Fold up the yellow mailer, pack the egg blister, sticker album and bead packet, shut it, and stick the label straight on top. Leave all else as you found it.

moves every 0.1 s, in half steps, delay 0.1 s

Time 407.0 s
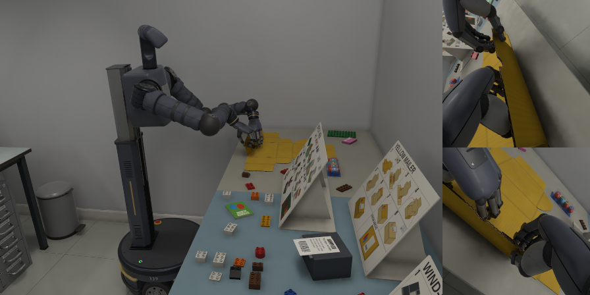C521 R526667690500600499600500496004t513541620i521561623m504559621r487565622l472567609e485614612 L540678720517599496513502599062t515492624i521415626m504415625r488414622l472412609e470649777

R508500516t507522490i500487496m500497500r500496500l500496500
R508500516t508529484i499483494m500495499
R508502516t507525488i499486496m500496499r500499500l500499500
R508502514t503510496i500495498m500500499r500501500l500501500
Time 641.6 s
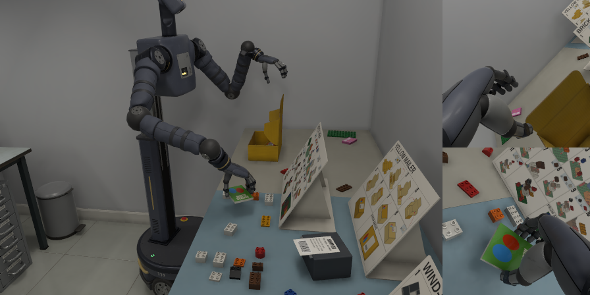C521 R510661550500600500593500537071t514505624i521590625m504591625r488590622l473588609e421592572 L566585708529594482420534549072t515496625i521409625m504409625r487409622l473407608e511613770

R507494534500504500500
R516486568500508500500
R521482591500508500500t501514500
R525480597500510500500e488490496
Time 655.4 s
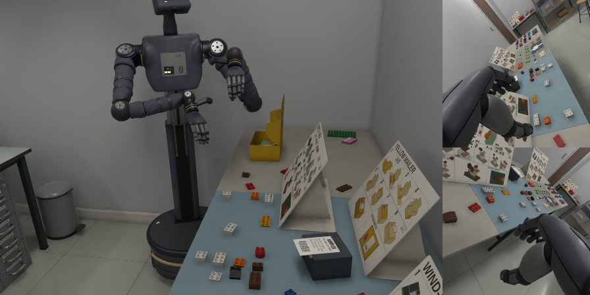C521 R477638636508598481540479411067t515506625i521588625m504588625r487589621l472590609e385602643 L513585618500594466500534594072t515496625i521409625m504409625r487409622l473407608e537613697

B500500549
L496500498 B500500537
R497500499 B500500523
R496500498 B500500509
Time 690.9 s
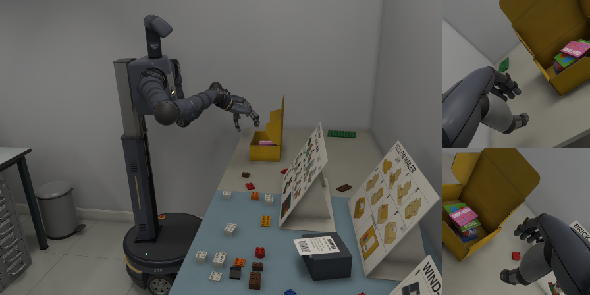C521 R526631654523597505595476518067t515506625i521588625m504588625r487589621l472590609e445590580 L526644747530595492408531524035t515478624i521428625m504428625r487427621l473426609e434657783

R500500500
hold
hold
L500500500
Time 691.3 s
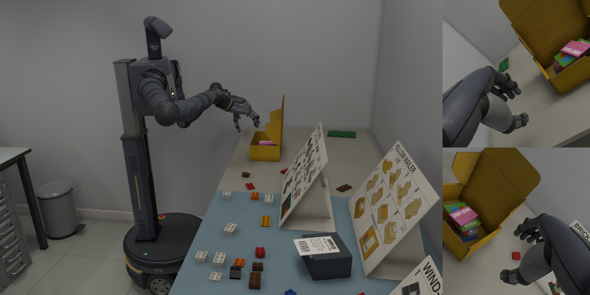C521 R526631654524597505595476518067t515506625i521588625m504588625r487589621l472590609e445591580 L526644747530595492408531524035t515478624i521428625m504428625r487427621l473426609e435658783

R506486506502502499500t500501500i500499500m500499500r500498500l500499500 L504504483499500498500i500501500e500498504
R514458515503506498500t500506500i500496500m500498500 L512512455497500492500e503498512
R522444520503508498500t500503500i500495500m500495500r500495500l500496500 L514516442497502483500t500499500m500501500r500501500l500501500e493500511
R527452516505510497500t500503500 L510512451495502477500e472504501
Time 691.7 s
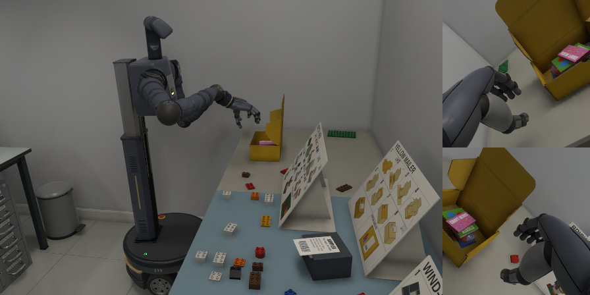C521 R528626656525597506596475515063t515509625i521586625m504587625r488587621l472589609e448591581 L527645741534594491409535523035t515478625i521429625m504428625r487427621l473426609e435658784

R529462513507512496500t500503500i500498500m500498500r500494500l500495500 L508512448492502476500e472502496
R526470508507512496500t500502500i500497500m500497500r500497500 L510524425495502480500e492500498
R520470506508512497500t500503500i500495500m500495500r500495500l500495500 L515532413495502484500e514498500
R521462508508512497500t500503500i500495500 L518536418495502489500e527498495
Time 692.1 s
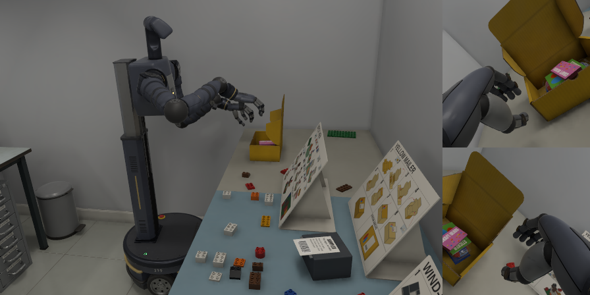C521 R534618659527596508596472506056t515511625i521582625m504583625r488581621l473583609e454590584 L530649727548587487416549523033t515477625i521429625m504429625r487428621l473427609e432658784

R523448514508510497500t500504500i500495500m500495500r500495500l500495500 L514530442499502494500e525498494
R524436523508510497500t500504500i500496500m500495500r500496500 L508514474
R532426532510512496500t500504500i500495500m500495500r500495500l500495500
R542424542510512496500t500504500m500496500
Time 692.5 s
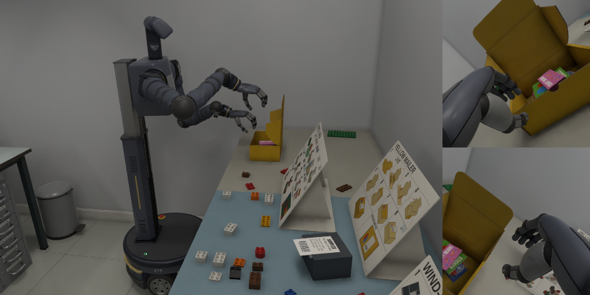C521 R539606663530595512595470496045t515516625i521576625m504576625r488576621l473578609e461588588 L533654717551585486418553523033t515477624i521429625m504429625r487428621l473427609e436658783

R558436549510510496500t500505500i500497500m500497500r500497500
R573456554510510496500t500502500m500499500
R585482553508510497500t500506499i500496500m500498500e564488566 L500500500
R590508550508508497500t500501500i500499500m500499500
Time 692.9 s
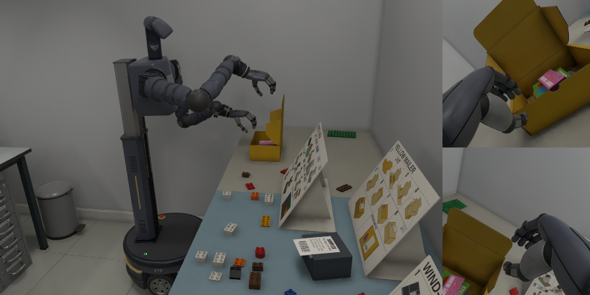C521 R553594673533593516594469486038t515520625i521572625m504573625r488573621l473575609e475585599 L533654717551585486418553523033t515477624i521429625m504429625r487428621l473427609e436658783

R584524544508506497500t500501500
R574532536i500502500
R554526523503504498500
R525514510
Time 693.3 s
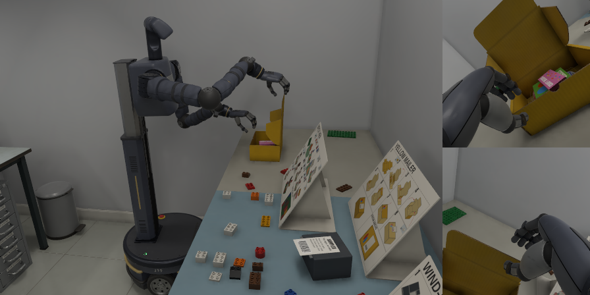C521 R570598682534592519593470482035t515521625i521572625m504572625r488572621l473575609e486586612 L533654717551585486418553523033t515477624i521429625m504429625r487428621l473427609e437658783

hold
hold
hold
hold
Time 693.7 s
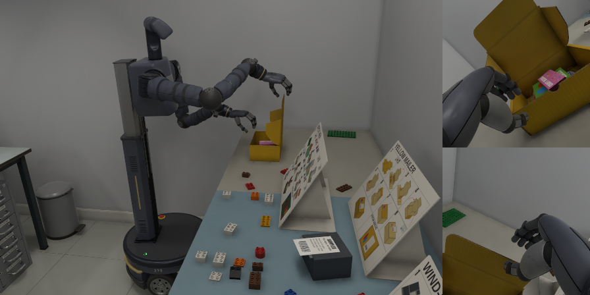C521 R572599683535592519593469480036t515521625i521572625m504572625r488572621l473575609e487587615 L533654717551585486418553523033t515477624i521429625m504429625r487428621l473427609e437658783

R501526502t500505499i500498500m500499500r500497500l500497500 L507516500500502500500t500497499i500501500r500502500l500501500
R500550500500498500500t501513497i500494499m500497499r500495500l500495500 L512530497500506500500t501489498i500505500m500502500r500503500l500503500
R502562499499498503500t500502500i500499500m500499500l500495500 L514536496500508500500t500497500i500501500m499500500
R502556499t501510498i500494499m500497499e493520497 L516534495500508500500t500490498i500505499m500503499r500503500l500503500
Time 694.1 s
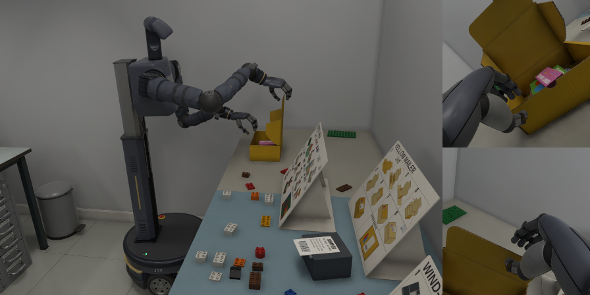C521 R572606683534592519593469481025t516529623i521569625m504570625r488569621l472571609e486590614 L534658717550585484419553526026t516471623i521431625m504430625r487431621l473428609e437658784

R501536502t499497501i500499500m500498500 L515534498500506500500t499503501i500501500m500503500
Rt500506499i500496499 L513532499497506499500t500493498i500505499m500502499
Rt501515495i500491498m500495499 L506520499t500505502i500500501m500501501
Rt500501500i500500501m500500501 L503506501500502500500t500504501
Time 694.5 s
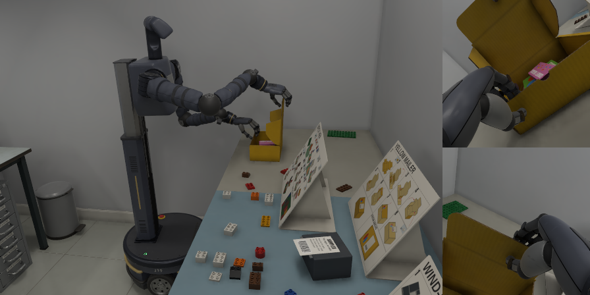C521 R572613683534592519593470481020t516532623i521565624m504568625r488567621l472569609e486593614 L537665716550585481420553529019t515468623i521435625m504433624r487433621l473430609e438657786

Rt499492502i500503501m500500501
Rt499492504i500501502m500498501r500496500l500496500 Lt500497500i500504500m500503500r500504500l499500500
Rt499499502i500496500m500495500l500495500 Lt500495500i500506500m500505500
Rm500495500r500495500l500495500 Li500506500m500505500r500504500
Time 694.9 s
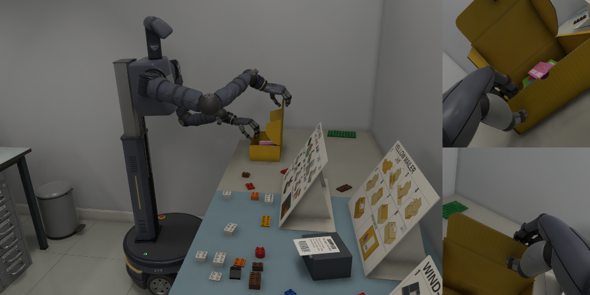C521 R572612683534592519593470481020t515530624i521564626m504565625r488566621l472567609e486593614 L537665716550585482421553530021t515471624i521435626m504434625r487435621l473430609e438657787

Rt500505500i500494500m500495500r500495500l500495500 Lt500496500i500506500m500505500r500504500
Rt500505500m500495500r500495500l500495500 Lt500496500i500506500m500505500r500504500
Rt500505500i500495500m500495500r500495500l500495500 Lt500496500i500501500m500505500r500504500
Rt500505500i500494500m500495500r500495500l500495500 Lt500496500m500505500r500505500
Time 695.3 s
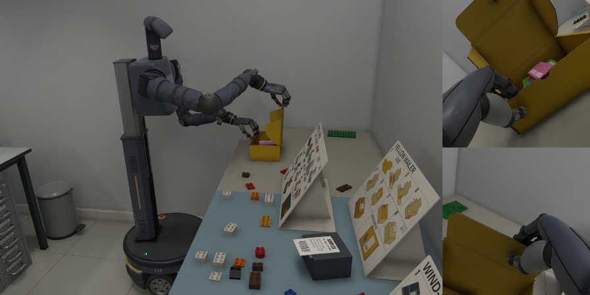C521 R572612683534592519593470481008t515536625i521558626m504559625r488560621l472561609e486593614 L538665716550585482421553530010t515465624i521440626m504441625r487440621l472430609e438657786

Rt500505500i500494500m500495500r500495500l500495500 Lt500496500i500500499m500505500r500504500
Ri500495500m500495500r500495500l500495500 Lt500496500m500506500r500505500
Rt501507498i500495498m500498499r500492500l500493500 Lt500496500m500501499r500505500
Rt502519492i499489495m500497497 Lt500496500m500500499r501500500
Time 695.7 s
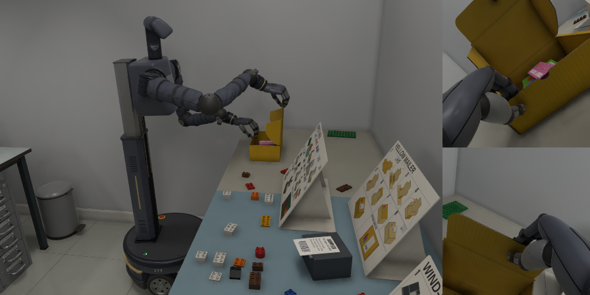C521 R572612683534592519593470481001t515537626i521554627m504553626r488553622l472555609e486593614 L538665716550585482421553530004t516461624i521440626m504445627r487444622l472430609e438657786

Rt504531485i499484492m500494496 Lt500495498i500504499m500504498r500502499l500501500
Rt504534482i499483492m500493496r501494497l502497499 Lt501484493i500510497m500509497r501504499
Rt504532483r501493497l502496499 Lt503474486i499516494m501512495r500505498l500502500
Rt504532484m501494497 Lt503472485i499516493r501505498l500503500
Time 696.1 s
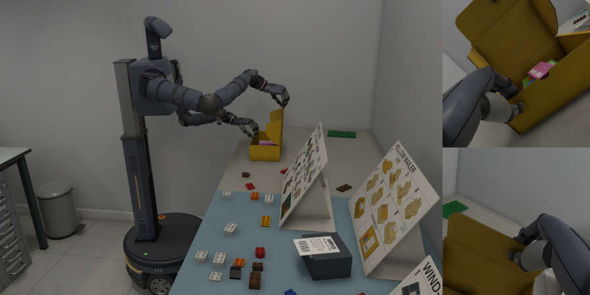C521 R572612683533592519594470482000t515540624i519553625m504552624r487551623l471553610e486593614 L538665716550585482421553530000t516458624i521442625m503446626r487445622l472430609e438657787

Lm501511495r501505498
R500500500501502497500t504531484 Lt503473486r501505498
R493502500499502487500 Li499514494
R485502502496502474500
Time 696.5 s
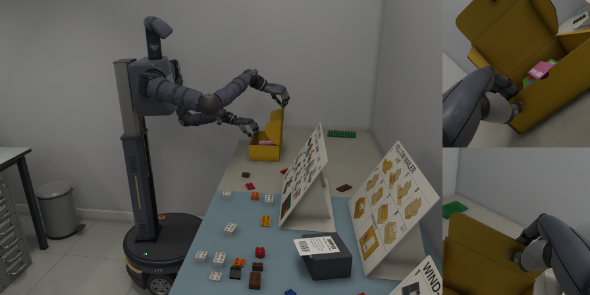C521 R572612683535592519593468482000t515540624i517552625m504552624r486550622l471552610e485593614 L538665716550585482421553530000t516457623i521443625m503446626r488446622l472429609e438657787

R477504505494502468500
R475504506494502464500
R477506505493502462500
R479506504495502461500i503483492m500495498
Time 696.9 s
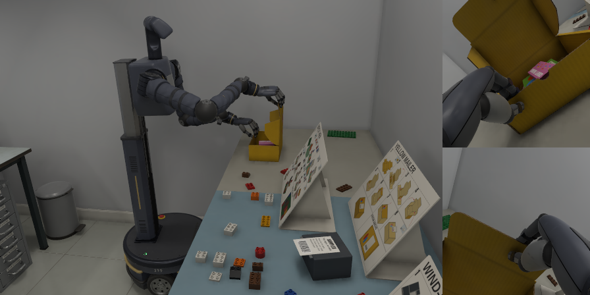C521 R568613684556582515583446484000t515540624i517552625m504552624r486550622l471552610e482598611 L537665716550585482421553530000t516457623i521443625m503446626r488446622l472429609e438657787

R482508504495502461500e481536493
R482510504495502461500e482536497
R482514504495502461500e481540500
R479516504495502461500
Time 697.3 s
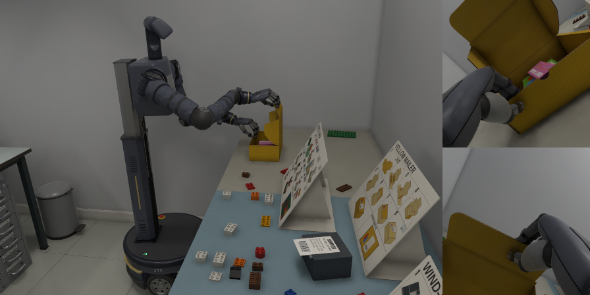C521 R564614685576564511565425488000t515539624i518552625m504552624r487549622l472552610e477606609 L538665716550585482421553530000t516457623i521443625m503446626r488446622l472429609e438657787

R477522505495502461500
R474526504495502461500
R476532503496502467500t503531485m500496499l501496498
R480538503496502474500 Lt503474487
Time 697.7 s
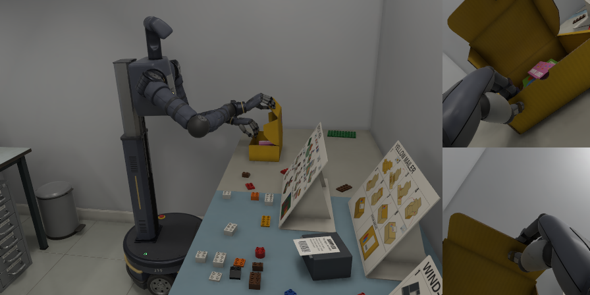C521 R559616686590542509543410493000t515540624i518553625m504552624r486550622l472552610e473614609 L537665716550585482421553530000t516457623i521443625m503446626r488446622l472429609e438657787

R485544502499502479500e489528512
R491546501498502482500t502523490i502485494m501496498r502494497l501497499
R497540499501502490500t501508498i501495499m500498499r501497499l500499500 L502500499
R499532498t500499500i499501500m500501500r500499500l500501500
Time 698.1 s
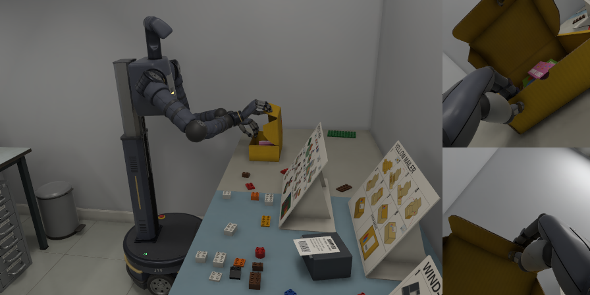C521 R555622687596527507528404496000t514540624i519552625m504553625r486552623l472551609e470620611 L537665716550585482421553530000t516457623i521443625m503446626r488446622l472429609e438656787

R502524499t500499500i499503500m500502500r500501500l499503500
R503520498t500502499i499501500m500499500r500498499l500501500
R503518498500500504500t501501499i500501500m500500499r501498499l500501500
R503518498501500506500t501498499i499503499m500502499r501501499l500504500
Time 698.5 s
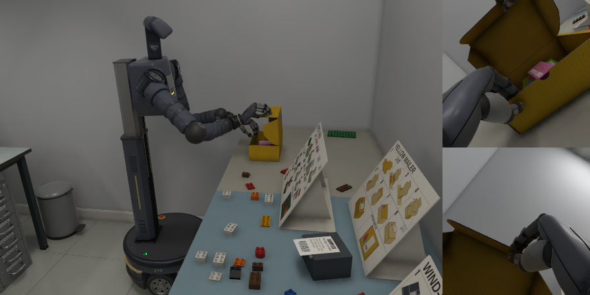C521 R555625687596527507527404495002t514538624i518555625m503555626r486555624l471553610e469622612 L537665716550585482421553530000t516457623i521443625m503446626r488446622l472429609e438657787

R501520497t501488499i500513499m500510498r501511498l500515500
R502520499501502506500t501494500i502507500m501506499r501508499l500507500
R502520499t500490500i503511500m501512499r501512497l501512499
R502518499501500506500t500496501i502504501m501508500r502509497
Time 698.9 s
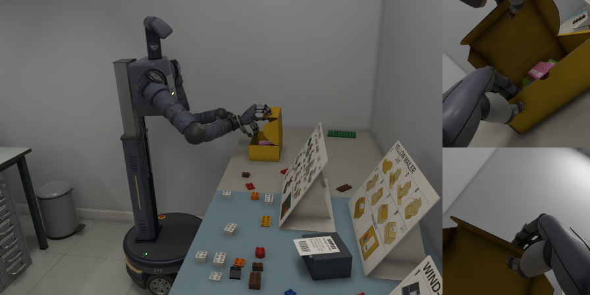C521 R554627687595529507530405494020t515530624i518564625m504565625r487565623l472563610e469623612 L537665716550585482421553530000t516457623i521443625m503446626r488446622l472430609e438657787

R502522499501500506500t500492500i502509500m501512499r502511496l500509500
R502522499501500509500t500495500i502505500l500506500
R502522499t500493500i502507499m500508499r500505500l500506500
R502522499501502509500t500494500i501505499m500506500r499499501l500507500
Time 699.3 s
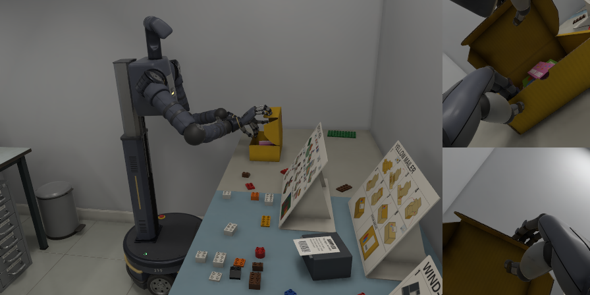C521 R554631687594533508533406493039t515523624i521576625m505578624r489578619l472574609e468624612 L537665716550585482421553530000t516457623i521443625m503446626r488446622l472430609e438657786

R502526499t500494500i501505499m499506500r499501503l500508500
R502528499503500508500t500493500i501506500m499506500r499502502l500509499e501502502
R503530498503500508500i500505500m499501501l500504500 Lt502475487i500513495m502511494l501504499
R508532497501500509500t500495500i499501500m500498501r499499501l500502500
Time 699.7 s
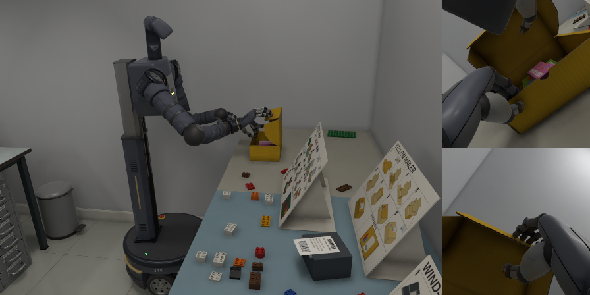C521 R553634687593536508536407492055t515515624i522583625m504586624r488585622l473584609e467625612 L537665716550585482421553530000t516457623i521443625m503446626r488446622l472430609e438657786

R515538498i499498500m500496501
R517536497i499497501m500494501r500495500
R500508500501502506500m500493500r500493500
R483470503m500493500r500493499
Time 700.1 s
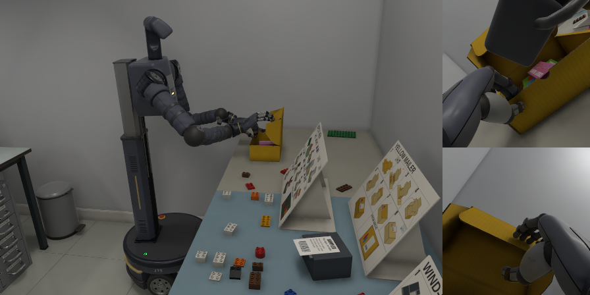C521 R555640687592538508538408493057t515512624i521582625m504585626r487585622l473585609e467626613 L538665716550585482421553530000t517458623i522443625m506447626r488447622l473430609e439657787

R480444503501500509500m500495500e505476481
R485436502503500512500t500498500i500502500m500498500r500499499l500502500e511468479
R487436506507498519500m500501500r500502500
R486438508509496525500t500497500i500504500m500504500r500505500l500503500
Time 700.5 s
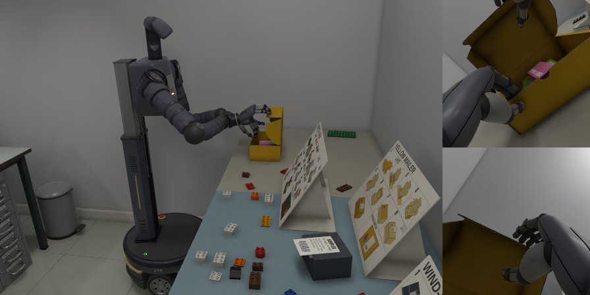C521 R551628687589544509545411491056t515511624i521583626m504580626r487580621l472586609e468622610 L538665716550585482421553530000t517458623i522443625m506447626r488447621l473431609e438657786

R494430506507496526500m500505500r500505500l500501500
R507420503507496526500t500497500i500503500m500505500r500505500l500502500e530446491
R521418499507498526500l500501500e535438495
R533426496507498526500e532440499
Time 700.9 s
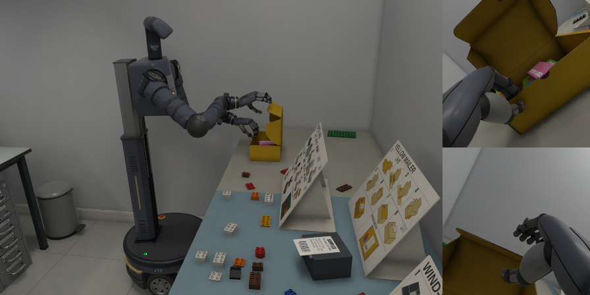C521 R551613688579560514562422487063t515508624i521586626m504586626r487586622l472589609e472614608 L538665716550585482421553530000t517458623i522443625m506447626r488447621l473431609e438657786

R549456496508494521500e523458502
R561484495509492515500e514474503
R543498494
hold
